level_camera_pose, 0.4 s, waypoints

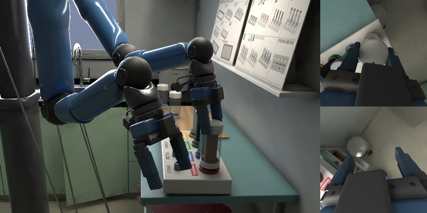R 29 308 546, 36 88 -30, -63 0 -78, 94. L 158 295 793, 20 97 -16, -63 0 -78, 60. Base. Camera 486, 1 28 96, 100 -2 0
R507577386536588470437500422094 L540574448520597484437500422060 B500500500

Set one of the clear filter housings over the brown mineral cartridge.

L540574449520597484437500422075 B500499500
